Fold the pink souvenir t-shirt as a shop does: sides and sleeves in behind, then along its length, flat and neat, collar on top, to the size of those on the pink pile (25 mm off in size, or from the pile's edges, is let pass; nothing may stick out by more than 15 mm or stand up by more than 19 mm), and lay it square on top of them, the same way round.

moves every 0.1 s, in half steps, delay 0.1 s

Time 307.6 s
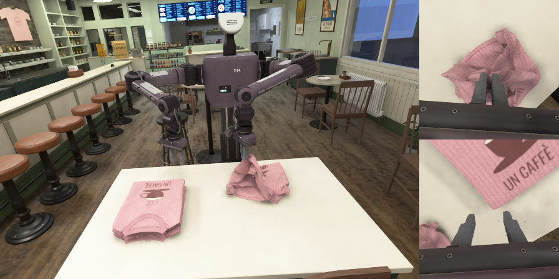C525 R454644499500600500417500555045e405552550 L534637488500600500452500588007e599541509

R542502493 L542470499500472500500e534484513
R544502494 L544472500502472501500
R544504495e527494463 L544472502502472501500e532482517
R542504495e532486462 L544472502500472500500e527472520
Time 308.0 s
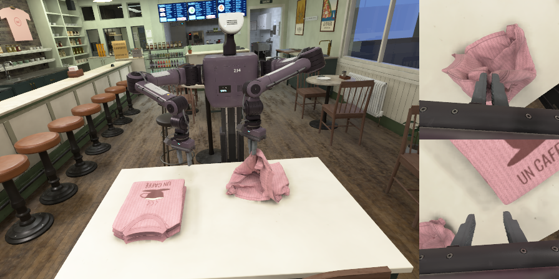C525 R464646498500600500417500555045e410552543 L543631488499600500434499575007e607536512

R542502495e533492463 L544476502501474498500
R542504495 L543478504501474498500
R540506494 L542480501500472500500
R538506494 L539482502500474500500e527492520
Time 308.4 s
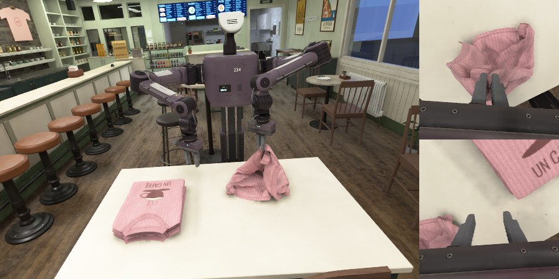C525 R472647496500600500417500555045e416551536 L552626488500600500420500560007e614532517

R535504495 L535484503500478500500e518480521
R530502497 L530488504500480500500e516486516
R524500497 L527490502501484498500
R518502497 L520494502501488498500
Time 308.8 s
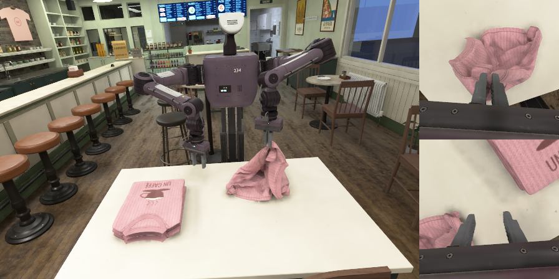C525 R480648494500600500417500555045e421552531 L559623488499600500411499546007e620529522

R513502500 L514496502500490500500
R508500501 L508496503
L503496503500498500500
L501498503
